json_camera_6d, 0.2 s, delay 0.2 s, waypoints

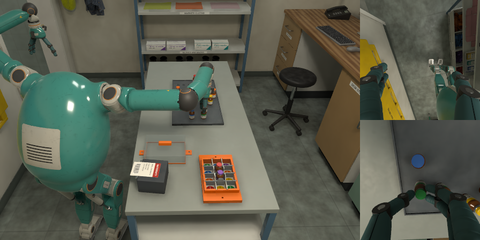R 128 -61 1487, -1 79 61, -2 -61 79, 20, tips 0 -19 145, 12 19 146, -12 18 147. L -781 -386 1577, 0 80 61, 97 14 -19, 126, tips 0 75 145, 12 -74 147, -12 -74 147. Base. Camera 1772, 0 -80 -61
{"right": {"position": [0.128, -0.061, 1.487], "rotation": [-1.000, 0.006, -0.017, -0.017, -0.611, 0.792], "gripper": 0.020, "thumb": [0.000, -0.019, 0.145], "index": [0.012, 0.019, 0.146], "middle": [-0.012, 0.018, 0.147]}, "left": {"position": [-0.781, -0.386, 1.577], "rotation": [0.237, -0.589, 0.773, 0.972, 0.141, -0.190], "gripper": 0.126, "thumb": [0.000, 0.075, 0.145], "index": [0.012, -0.074, 0.147], "middle": [-0.012, -0.074, 0.147]}, "base": [0.000, 0.000, 0.000]}

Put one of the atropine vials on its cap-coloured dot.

{"right": {"position": [0.128, -0.061, 1.487], "rotation": [-1.000, 0.013, -0.013, -0.018, -0.619, 0.785], "gripper": 0.000, "thumb": [0.000, -0.012, 0.142], "index": [0.012, 0.013, 0.145], "middle": [-0.012, 0.012, 0.145]}, "left": {"position": [-0.781, -0.386, 1.577], "rotation": [0.237, -0.588, 0.773, 0.972, 0.141, -0.190], "gripper": 0.126, "thumb": [0.000, 0.075, 0.145], "index": [0.012, -0.074, 0.147], "middle": [-0.012, -0.074, 0.147]}, "base": [0.000, 0.000, 0.000]}
